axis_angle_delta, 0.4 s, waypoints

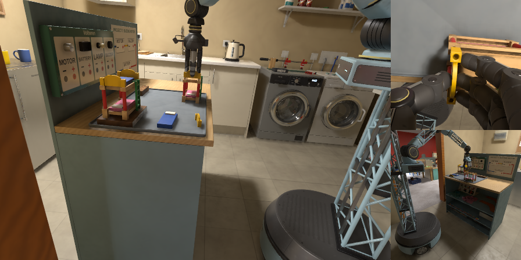R 803 113 986, 2 -5 -100, 44 -90 5, 2, tips 0 -17 176, 30 14 178, 0 9 178, -30 11 178. Base. Camera 317 1088 1139, 38 -83 -40, -89 -44 8

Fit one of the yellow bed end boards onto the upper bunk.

position: 0.0 0.1 -0.9; gripper: 0.0; thumb: 0.0 0.5 -0.2; index: 0.0 -0.2 -0.1; middle: 0.0 -0.3 -0.1; ring: 0.0 -0.3 -0.1
base: 0.0 0.0 0.0
